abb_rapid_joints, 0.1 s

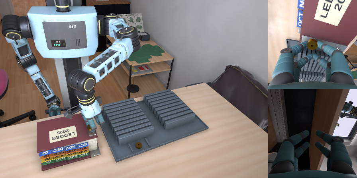R joints -34 8 -30 70 20 67 -30, 267 -111 622, 98 15 13, -15 12 98, 16, tips 19 -16 131, 19 17 131, -19 16 131, -19 -16 131. L joints 97 12 -105 62 -80 89 -110, 555 89 858, -6 13 -99, -93 -37 0, 19, tips 19 17 131, 19 -18 131, -19 -5 128, -19 7 128. Torso joints 601. Base. Camera 1111 73 1438, -77 23 -59, 25 97 6
T_ROB_R: MoveAbsJ [-34.4,8.2,-29.9,70.3,20.4,67.0,-30.0], vmax, fine, tool0;
T_ROB_R: g_MoveTo 16.2;
T_ROB_R: Set_thumb [18.9,-15.9,131.2];
T_ROB_R: Set_index [18.6,16.5,131.1];
T_ROB_R: Set_middle [-18.6,15.7,130.9];
T_ROB_R: Set_ring [-18.6,-16.1,131.0];
T_ROB_L: MoveAbsJ [97.4,11.9,-105.5,61.8,-79.6,89.1,-110.0], vmax, fine, tool0;
T_ROB_L: g_MoveTo 19.4;
T_ROB_L: Set_thumb [19.3,17.2,130.8];
T_ROB_L: Set_index [18.6,-18.4,131.5];
T_ROB_L: Set_middle [-18.6,-4.8,127.6];
T_ROB_L: Set_ring [-18.6,6.8,127.7];
Set_torso [600.7];
Set_base [0.0,0.0,0.0];

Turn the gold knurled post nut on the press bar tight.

T_ROB_R: MoveAbsJ [-34.4,8.2,-29.9,70.2,20.4,67.0,-30.0], vmax, fine, tool0;
T_ROB_R: g_MoveTo 16.7;
T_ROB_R: Set_thumb [19.0,-16.1,131.2];
T_ROB_R: Set_index [18.6,16.4,131.2];
T_ROB_R: Set_middle [-18.6,15.8,130.9];
T_ROB_R: Set_ring [-18.6,-16.0,131.1];
T_ROB_L: MoveAbsJ [98.2,13.6,-105.9,65.6,-83.3,85.4,-143.0], vmax, fine, tool0;
T_ROB_L: g_MoveTo 4.5;
T_ROB_L: Set_thumb [19.0,3.7,125.9];
T_ROB_L: Set_index [18.6,2.4,123.2];
T_ROB_L: Set_middle [-18.6,3.8,123.0];
T_ROB_L: Set_ring [-18.6,-3.0,123.1];
